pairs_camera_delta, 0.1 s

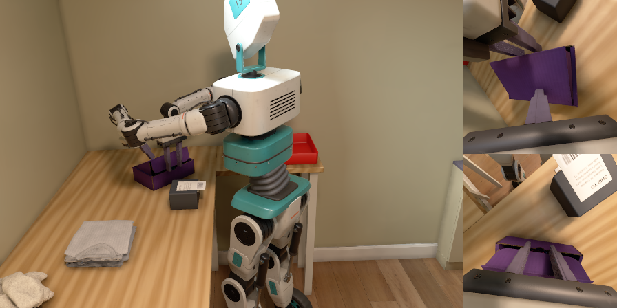R -253 53 1839, 1 90 44, -70 32 -64, 49. L -364 10 1885, 42 71 57, -57 69 -44, 0. Base. Camera 873, -4 -91 -41

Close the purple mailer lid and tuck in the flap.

R: position x=+1 y=+1 z=-1 rotation rx=+0.0 ry=+0.0 rz=-0.3 grip=+1 | L: position x=+6 y=+10 z=+6 rotation rx=-0.2 ry=+0.4 rz=-0.4 grip=+1 | base forward=+0 left=+0 turn_left=+0.0
